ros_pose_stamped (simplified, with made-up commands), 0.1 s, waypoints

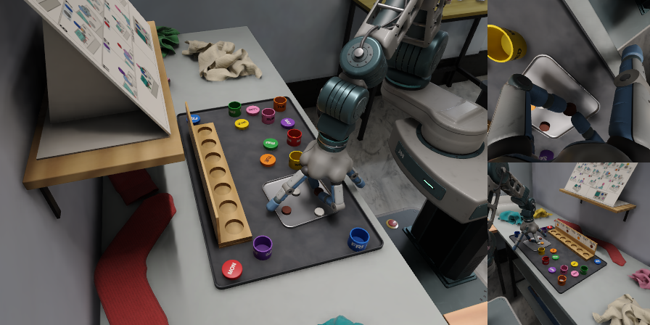R 433 42 16, 6 1 -100, -7 100 0, 17, tips 0 -18 127, 117 0 144, 0 19 128, -116 0 145. Base. Camera 746 526 650, -20 -70 -69, -96 28 -1
pose: {position: {x: 0.4331, y: 0.0416, z: 0.0160}, orientation: {x: -0.033, y: 0.999, z: 0.002, w: 0.032}}
gripper: {position: 0.0172}
thumb: {thumb_x: 0.0000, thumb_y: -0.0176, thumb_z: 0.1267}
index: {index_x: 0.1170, index_y: 0.0000, index_z: 0.1443}
middle: {middle_x: 0.0000, middle_y: 0.0186, middle_z: 0.1277}
ring: {ring_x: -0.1157, ring_y: 0.0000, ring_z: 0.1451}
base: {forward: 0.0000, left: 0.0000, turn_left: 0.000}

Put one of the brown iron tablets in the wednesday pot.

pose: {position: {x: 0.4370, y: 0.0196, z: 0.0460}, orientation: {x: -0.033, y: 0.999, z: 0.002, w: 0.032}}
gripper: {position: 0.0155}
thumb: {thumb_x: 0.0000, thumb_y: -0.0171, thumb_z: 0.1263}
index: {index_x: 0.1193, index_y: 0.0000, index_z: 0.1419}
middle: {middle_x: 0.0000, middle_y: 0.0174, middle_z: 0.1264}
ring: {ring_x: -0.1152, ring_y: 0.0000, ring_z: 0.1449}
base: {forward: 0.0004, left: 0.0000, turn_left: 0.000}
